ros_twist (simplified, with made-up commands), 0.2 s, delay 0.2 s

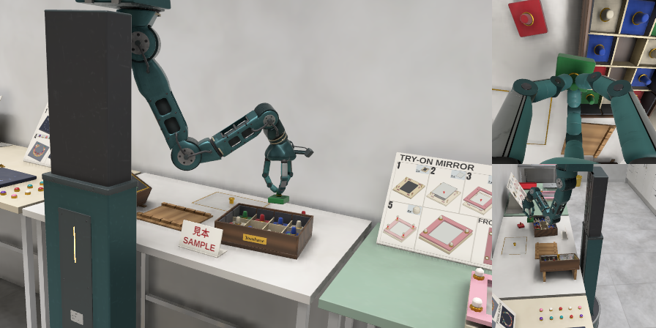R 336 -350 132, -6 -7 -100, -95 32 3, 7, tips 0 -11 151, 10 6 152, -11 6 151. Base. Camera -971 -890 538, 87 44 -23, 46 -88 6

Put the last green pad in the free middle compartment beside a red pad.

twist: {linear: {x: -0.180, y: 0.037, z: -0.007}, angular: {x: -0.07, y: 0.09, z: 0.22}}
gripper: {position: 0.000}
thumb: {thumb_x: 0.000, thumb_y: 0.000, thumb_z: 0.000}
index: {index_x: 0.000, index_y: 0.000, index_z: 0.000}
middle: {middle_x: 0.000, middle_y: 0.000, middle_z: 0.000}
cmd_vel: {linear: {x: 0.000, y: 0.000}, angular: {z: 0.00}}
